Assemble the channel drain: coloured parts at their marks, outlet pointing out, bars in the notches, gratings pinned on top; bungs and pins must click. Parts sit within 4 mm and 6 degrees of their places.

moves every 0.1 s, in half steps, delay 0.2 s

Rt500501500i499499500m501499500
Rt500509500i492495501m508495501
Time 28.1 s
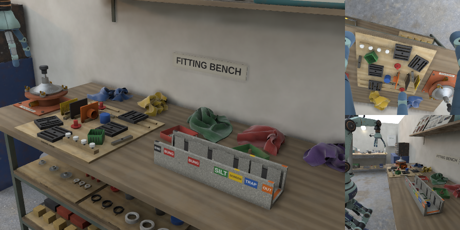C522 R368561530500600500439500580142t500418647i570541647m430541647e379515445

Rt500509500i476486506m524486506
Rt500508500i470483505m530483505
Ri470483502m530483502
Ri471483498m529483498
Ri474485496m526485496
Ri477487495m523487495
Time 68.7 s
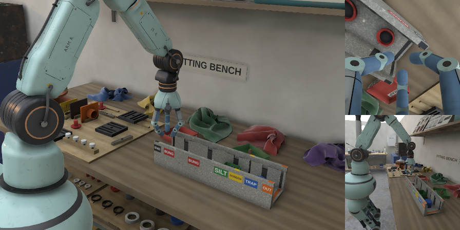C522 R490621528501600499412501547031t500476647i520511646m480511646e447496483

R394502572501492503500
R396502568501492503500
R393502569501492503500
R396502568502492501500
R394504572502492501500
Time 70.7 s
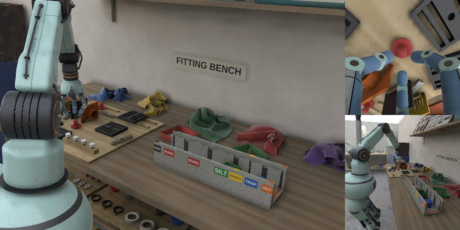C522 R401632586500600500404500529032t500476647i520512646m479512646e412515518

hold
R501506498
R503514499
R502526501497500501500
R502532501
R500528500
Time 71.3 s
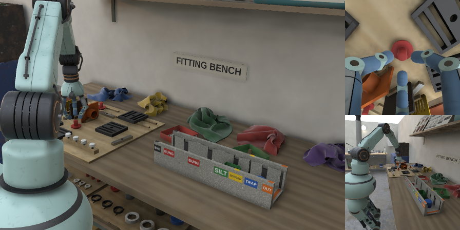C522 R401636586500600499404500529032t500476647i520512646m479512646e412517520

R500516500
R500508500
hold
hold
Rt500506500i496498501m504498501
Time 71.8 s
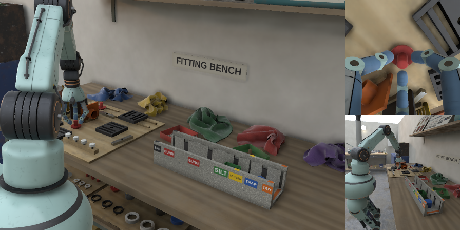C522 R401639586500600499404500529031t500476647i520512646m479512646e412519522

hold
Rt500506500i496498500m505498500
Rt500506500i495497500m506497500
Rt500505500i495497500m506497500
Rt500506500i495497500m505497500
Rt500501499i498499499m502499499
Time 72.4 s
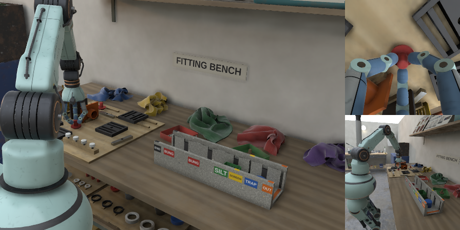C522 R401639586500600499404500529015t500485647i514508647m486508648e412519521

Rt500507497i491495495m509495495
Rt500512493i484491490m517490489
Rt500517491i479488486m521488486
Rt500516491
R501490498
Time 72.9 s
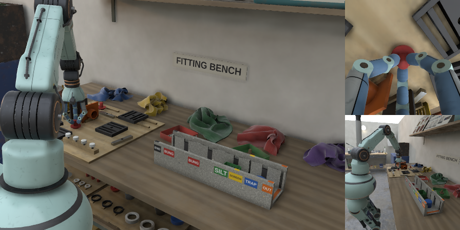C522 R401639586500600499404500529012t500487646i513507646m488507646e412519521

R504478497
R513464491t500515492
R531452480
R556446466500504500500
R576448453500506500500
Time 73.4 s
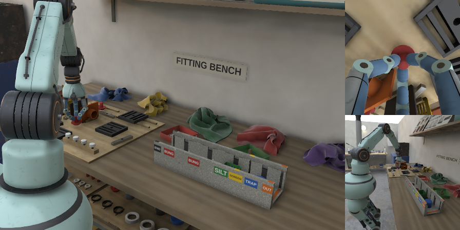C522 R406630583500600499404500529012t500487646i513507646m488507646e414514517

R589454444498506499500
R596462439498506499500
R596468439498506499500
R600470436498508499500
R600474436498508499500
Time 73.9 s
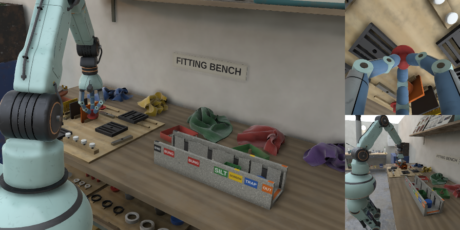C522 R431619567500600499406500535012t500487646i513507646m488507646e425501502

R602476437498508499500
R602478437498510499500
R603480436499510497500
R602482437499510497500
R604482437498510499500
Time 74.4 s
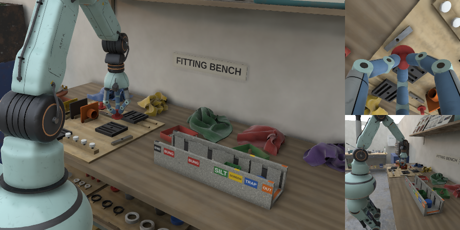C522 R456613551500600499410500543012t500487646i513507646m488507646e434494488

R602484437498508499500
R600484436498508499500
R602486437498508499500
R602488437499508497500
R604490437499510497500
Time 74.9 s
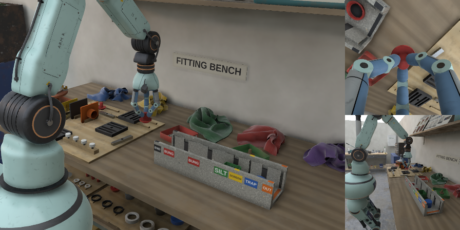C522 R484609533499600499413499550012t500487646i513507646m488507646e441492480

R603494438498508499500
R605498435498508499500
R603502436499508497500
R598512440499506497500
R591522445498506499500
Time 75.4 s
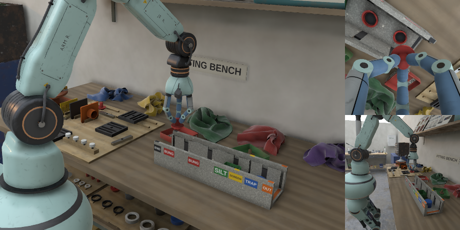C522 R512607515499600499418500557012t500487646i513507646m488507646e453495476

R567536460
R544546475499502497500
R519540489
R505526496
R500514500500500500500
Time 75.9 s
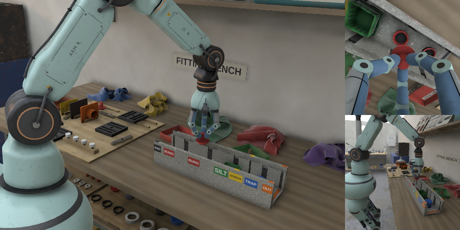C522 R528616505500600499420500560012t500487646i513507646m488507646e465502476

hold
hold
hold
R502508501
R504520502
R504540502
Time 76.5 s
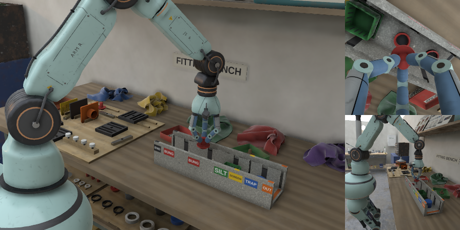C522 R528619505500600499420500560012t500487646i513507646m488507646e466503476

R502554501
R500556500
R500548500
R500536500
R500526500
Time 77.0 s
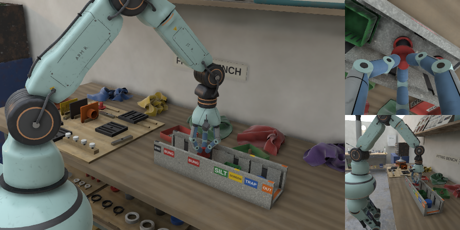C522 R529630505499600499420500560012t500487646i513507646m488507646e472508479

R500520500
R500516500
hold
R500502500
hold
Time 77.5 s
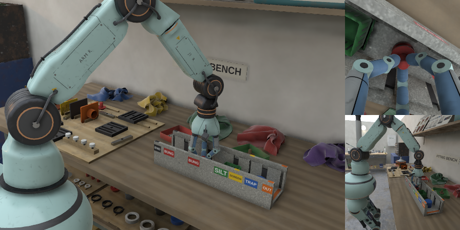C522 R529637505500600499420500560012t500487646i513507646m488507646e474511481

hold
Rt500508496i489494494m511494494
Rt500499500i499500500m501500500
Rt500498500i502501500m498501500
Rt500496500i503502500m497502500
Ri503502500m497502500
Ri502501500m498501500
Rt500498500
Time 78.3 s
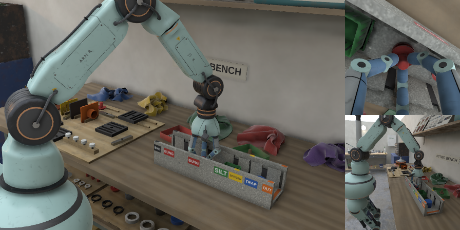C522 R529637505500600499420500560019t500483646i516509647m485509647e474511481

hold
R500496500
R499488502
R497482501503500499500
R498480499t500499500
R498484499
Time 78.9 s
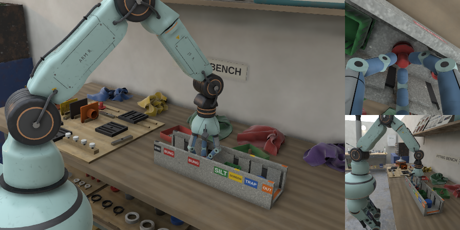C522 R528634505500600500420500560022t500481646i517510647m484509647e473509480

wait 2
R500500500
hold
Rt500504500i496497500m504497500
hold
Rt500504500i495498500m505497500
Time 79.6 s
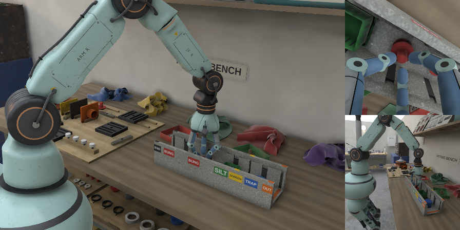C522 R528632505500600500420500560021t500481646i516509647m484509647e472508479

Rt500504500i495498500m505498500
Rt500504500i495498500m505498500
Rt500504500i495497500m505497500
Rt500504501i495497500m505497500
Rt500504500i495497499m505497499
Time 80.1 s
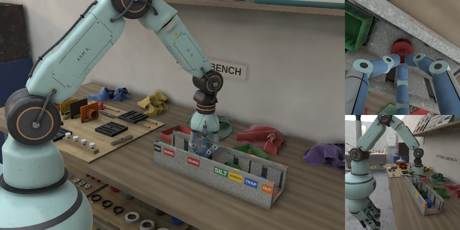C522 R528632505500600500420500560004t500489646i508505647m492505647e472508479

Rt500505500i496497499m504498499
Rt500502499i497498498
R500504500t500504498i494497497m507496497
R501508498t500504497i493496496m507496496
R501512498
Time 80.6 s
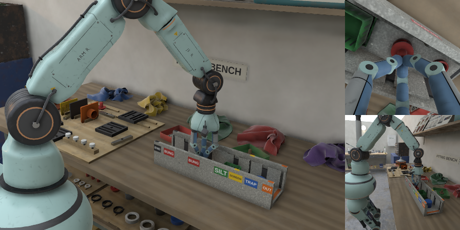C522 R528633505500600500420500560000t500491647i507504647m494503648e472508479

R500516500t500504498
R500520500
R501524498m507497497
R502526496
R499530497497500501500i494498498
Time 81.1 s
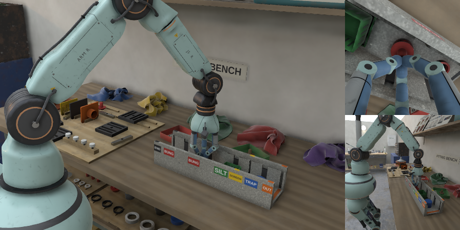C522 R529634506500600501420500560000t500491647i506502646m493502647e473509480

R501530498
R502526496i495498498m507496497
hold
hold
R502516496t500502499i496499499m505497498
R499502497t500497500i502502500m499501499
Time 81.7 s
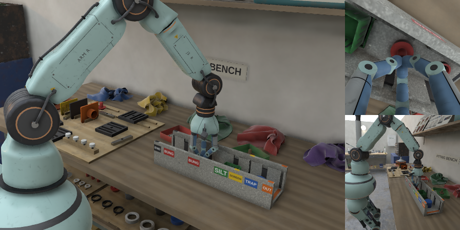C522 R528635506500600500420500559000t500492647i506503646m493503647e473510480

R494476504t500491500i509506501m492505499
R482446513t500490500i511507500m490506499
R459430533500500500500
R437434553i504502500m496503500
R422446570501500503500
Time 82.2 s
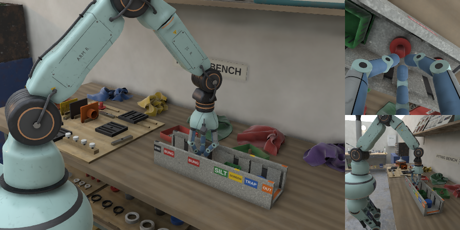C522 R524625509500600500420500560020t500482647i515509646m485509646e466504479

R412464576
R407478581
R405488580501500503500
R407494581503500504500
R406496582
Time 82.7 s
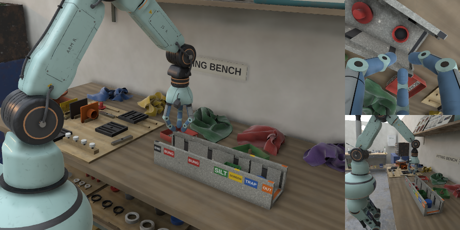C522 R503616528500600500420500560022t500481647i517509646m484510646e451498484

R404498583
R405498580503502504500
R407498581
R405496584
R404498581503500504500
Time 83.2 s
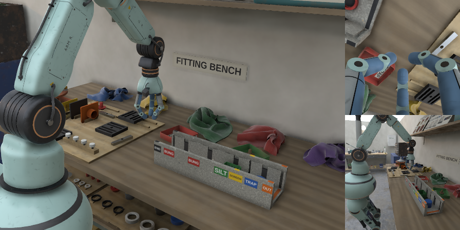C522 R477615550498600501420498560022t500481647i517509646m484510646e442498492

R407498581
R406496582
R404496581
R404498581503500504500
R407498581
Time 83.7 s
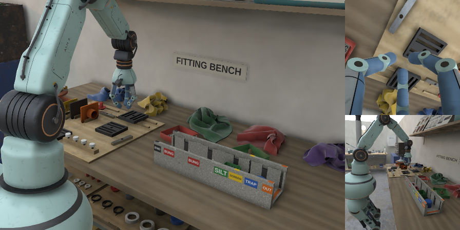C522 R451614573497600502420497560022t500481647i517509646m484510646e433503503

R410500580
R408502579504500502500
R407508581
R415514573
R432526558
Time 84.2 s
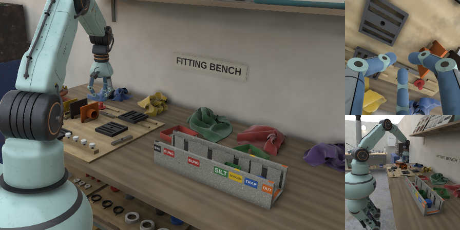C522 R422614598496600503420495560022t500481647i517509646m484510646e423514517

R452536541
R476534521
R495526506
R502512501
hold
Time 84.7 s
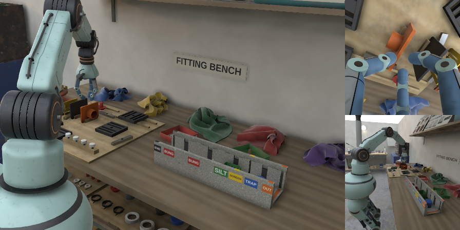C522 R411621608496600503420495560022t500481647i517509646m484510646e417525526

R500500500
hold
R500502500
R500508500
R500516500499500502500
R500528500
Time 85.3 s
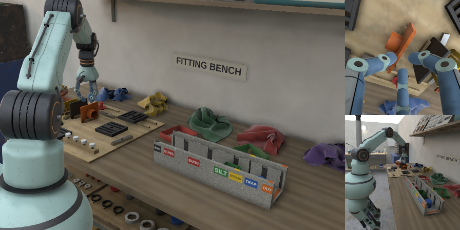C522 R411623608495600504420494560022t500481647i517509646m484510646e417525526

R502536501501498503500
R500530500
R500522500500500500500
hold
hold
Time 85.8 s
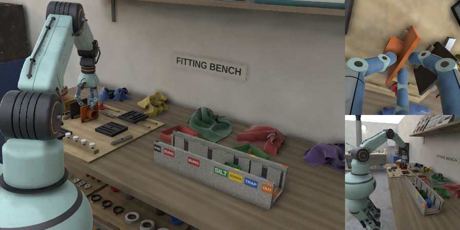C522 R411631608494600503420493560022t500481647i517509646m484510646e418528528

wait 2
Rt500505500i496498500m503498500
hold
Rt500505500i496498500
Rt500505500i496498500m503498500
Rt500505500i496498500m503498500
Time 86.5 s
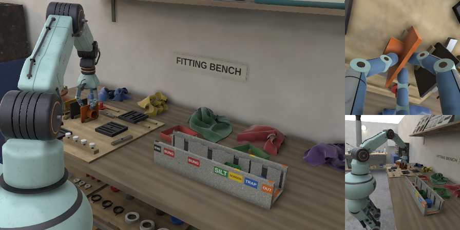C522 R411631608494600503420493560014t500486647i513507646m486508646e418529528

Rt500501500i501500500m503498500
Ri501500500m504497500
Rm504497500
Rt500500499m505497500
Rm505496500
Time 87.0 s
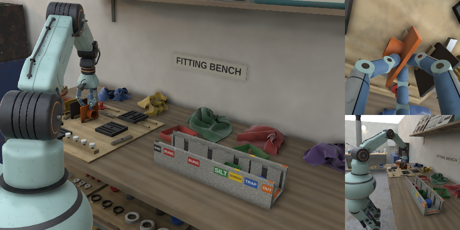C522 R411631608494600503420493560011t500487647i512507647m490507647e418529528

Rm506496499
Rt500506498i494496497m506495496
Rt500514493i484491490m515490488
Rt500521488i477486483m522485480
R500494500t500522487i478487483m522485480
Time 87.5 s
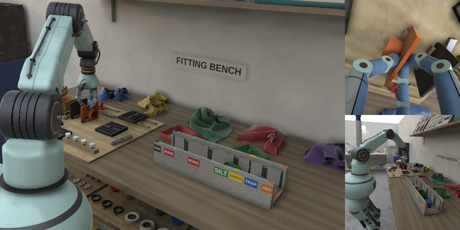C522 R411631608494600503420493560005t500487647i510506645m495505647e418529528

R500484500t500521488
R505466496i480488485m521485482
R513448488
R534438473500502500500
R560438452498504499500
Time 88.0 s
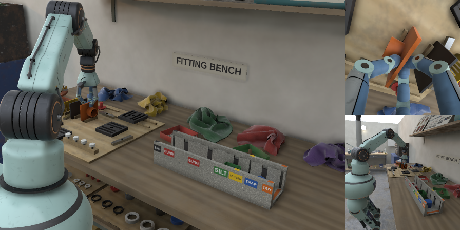C522 R412626607494600503420493560001t500489646i507505644m496505645e418524525

R578448435498504499500
R590458425498506499500
R594468422498506499500
R596474421498506499500
R595480423496506498500
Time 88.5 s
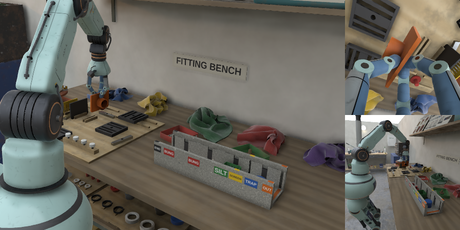C522 R434610589495600504423494564001t500489646i507505644m496505645e428507510

R598482422496508498500
R598486422496508498500
R597488419496508498500m520484483
R598490418496508498500
R600490419497508496500
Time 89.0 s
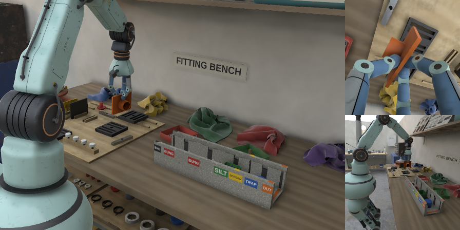C522 R458606569495600502427495568001t500489646i507505644m496505645e437499495

R598492422497508496500
R599494420496508498500
R599494420496508498500
R599494420497508496500
R597496419497508496500
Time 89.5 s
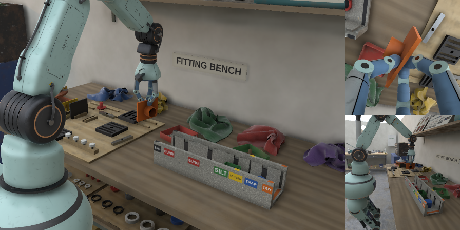C522 R487604545497600501433497574001t500489646i507505644m496505646e444495485

R597496419496508498500
R598496422496510498500
R598498422497510496500
R599498420497508496500t500521487m519484483
R597498419497506496500
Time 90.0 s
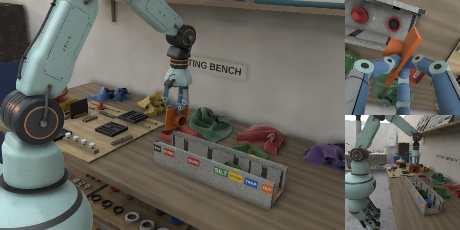C522 R514603522498600500440499580001t500489646i507505644m496505646e454496478

R597498419497508496500
R598498422497508496500
R599500420499508497500
R597502419499508497500
R597502419496506498500
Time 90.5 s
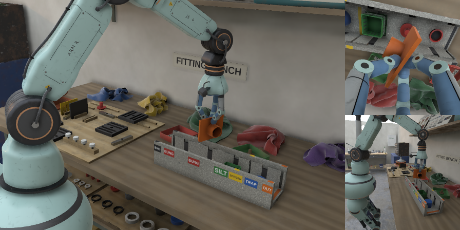C522 R538602502499600499445501584001t500489646i507505644m496505646e467502472

R598502422496506498500
R595506423499506497500
R593510424499506497500
R582514432499504497500
R566520446499504497500
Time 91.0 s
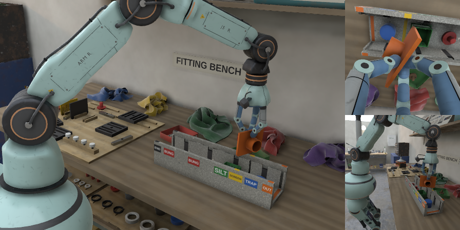C522 R565603480500600498450502587001t500489646i507505644m496505646e485516465

R541524467
R519526485
R504520497
Rt500522487m518484484
hold
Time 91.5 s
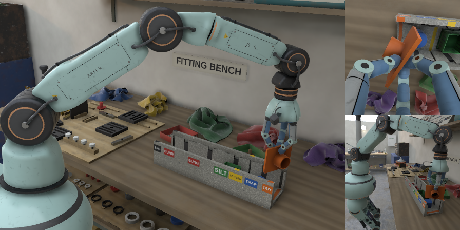C522 R578610469501600497453503588001t500489646i507505644m496505646e493525461

hold
hold
R501502503
R500504504
R499510502
R500516500499498497500
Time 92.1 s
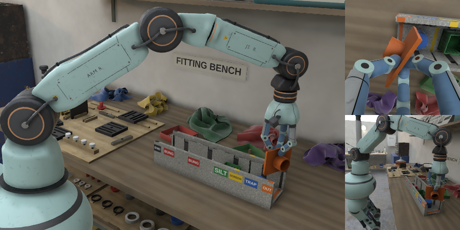C522 R578610469501600497453503588001t500489646i507505644m496505646e493525462

R501514498500484500500
R502508496500470500500
R505506496500464500500
R505502496500462500500
R505502496500462500500
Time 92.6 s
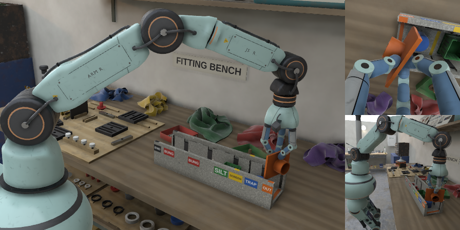C522 R578613469502600497440503580001t500489646i507505644m496505646e494526461

R502502496500464500500
R501502498500478500500
R500504500
R500512500
R500522500t500522486m517484485
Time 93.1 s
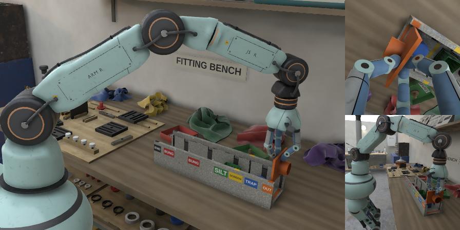C522 R579614468503600498420503560001t500489646i507505644m496505646e494526461

R500538500
R500550500
R500552500
R500546500
R502534501
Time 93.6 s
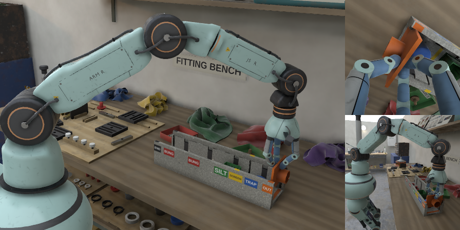C522 R579624468502600498420503560001t500489646i506505644m496505646e496530461

R500524500
hold
hold
R500500500
hold
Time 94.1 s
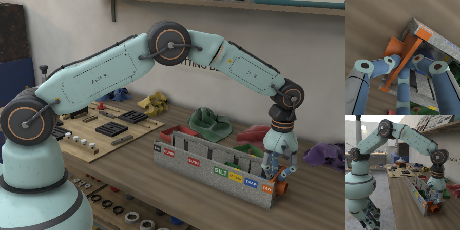C522 R579630468503600498420503560001t500489646i506505644m496505646e498533461

Rt500517490i485490489m514488490
Rt500506497i495496497m505495497
Rt500499500i501500500m499500500
Rt500497500i503502500m497501500
Rt500497500m497502500
hold
Rm498501500
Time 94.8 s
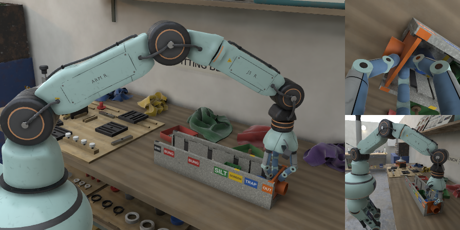C522 R579630468503600498420503560007t500486646i509507644m494506646e498533461

Rt500500499
Rt500500499i501500501m495502500
Rt500499500i503501502m494502500
Rt500499501i504501502m495501500
Rt500499501
hold
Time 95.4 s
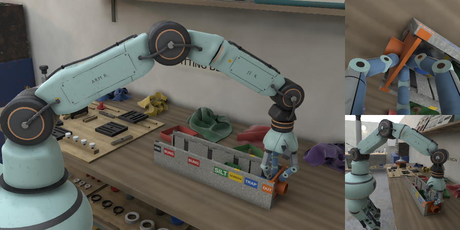C522 R579630468503600498420503560015t500484646i512508646m487509646e498533461

R500498500t500494500i507503500m494503500
R500490500t500493500i507504500m493503500
R499478502t500494500
R495458504i503502501
R487442512
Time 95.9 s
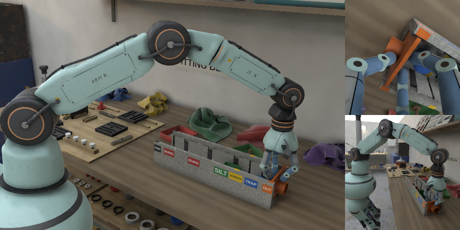C522 R579628468503600498420503560029t500477646i519511646m480511646e497531461

R469430529
R450424549
R433432565
R423444575
R421458579
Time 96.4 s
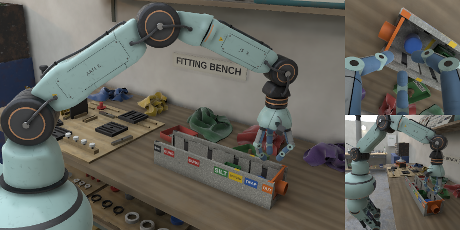C522 R570611477503600498420503560032t500476647i521512647m479512646e486517466

R417466583
R417474583501500503500
R417478583
R415482587
R414486584
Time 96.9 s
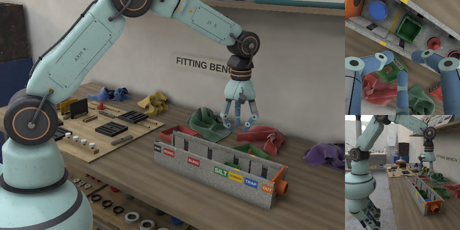C522 R546600502503600498420503560032t500476647i521512647m479512646e469504474

R413490586
R413492586501500503500
R414494584
R416494585
R415496587
